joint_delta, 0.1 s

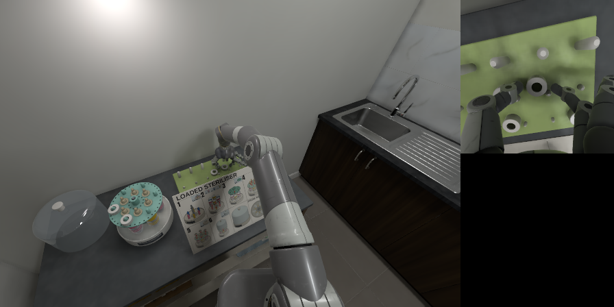R joints -5 73 20 52 -41 62 85, 792 174 43, 9 2 -100, 21 -98 0, 55, tips 0 -40 176, 30 122 159, 0 38 178, -30 125 157. Torso joints 854. Base. Camera 22 155 907, 71 -1 -70, -2 -100 0

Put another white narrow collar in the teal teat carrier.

R500503499499500497501501t500500500i500503497m500500500r500500500 B500500500
